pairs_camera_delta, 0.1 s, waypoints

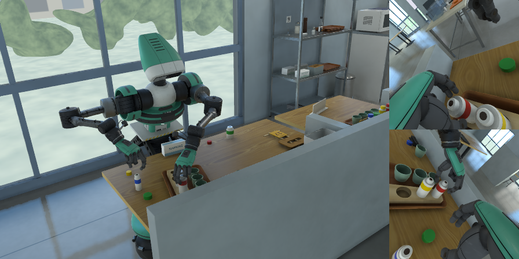R -262 164 1573, 12 93 35, 90 5 -43, 48, tips 15 15 125, 24 79 126, 7 78 125, -10 40 66, -22 39 59. L -56 221 1572, 1 94 34, 48 -30 82, 49, tips 15 -14 125, 24 -78 125, 6 -79 125, -10 -40 62, -22 -39 57. Base. Camera 913, -6 -92 -39

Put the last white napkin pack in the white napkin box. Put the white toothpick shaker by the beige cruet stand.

R: position x=+1 y=-1 z=+0 rotation rx=+0.0 ry=+0.5 rz=+0.2 grip=+1 thumb thumb_x=+0 thumb_y=+0 thumb_z=+0 index index_x=+0 index_y=+1 index_z=+0 ring ring_x=+0 ring_y=+0 ring_z=+0 little little_x=+0 little_y=+0 little_z=+0 | L: position x=-3 y=-45 z=-19 grip=-1 thumb thumb_x=+0 thumb_y=+0 thumb_z=+0 index index_x=+0 index_y=+0 index_z=+0 middle middle_x=+0 middle_y=+1 middle_z=+0 ring ring_x=+0 ring_y=+0 ring_z=+3 little little_x=+1 little_y=+0 little_z=+1 | base forward=+0 left=-1 turn_left=+0.0
